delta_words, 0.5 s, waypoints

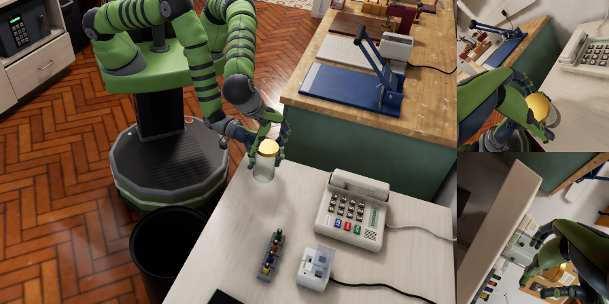R 138 805 830, 21 0 -98, 98 0 21, 71, tips 15 -1 146, 23 85 144, 6 85 144. L 142 744 837, 0 100 -1, -84 -1 -55, 87, tips 15 13 146, 23 -90 144, 6 -90 144. Camera 1621, 3 68 74, 100 -4 0

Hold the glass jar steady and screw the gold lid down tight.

R right 0 close 15t501524503i498479496m500486497 L right 0 close 13t500492499i500507500m500505500
